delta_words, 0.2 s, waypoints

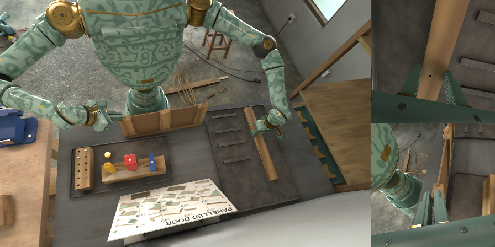R -190 724 363, 59 70 40, 56 -1 -83, 6. L 481 894 388, -1 100 0, -98 -1 -19, 39. Base. Camera 961, 10 90 43, 99 -11 0

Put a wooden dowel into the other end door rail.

R down 8 away 1 tipaway 0 close 6 L up 1 tipaway 0 close 10 B500500500
